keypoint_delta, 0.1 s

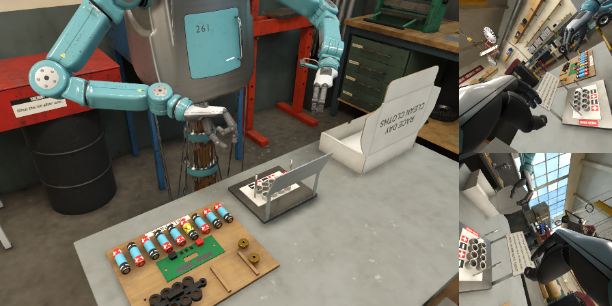R 1 492 791, 50 75 -44, 84 -54 3, 8, tips 16 29 124, 16 61 124, 6 44 73. L 269 473 939, -10 92 -37, 23 39 89, 26, tips 15 -27 124, 24 -67 125, 6 -68 125. Base. Camera 1557, 0 55 83, 100 0 0

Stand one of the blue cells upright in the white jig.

R497538504481490469492496483t500498501i499505501m500500501 L500500500501502504499498496t500503500i500498500m500499500 B500500500
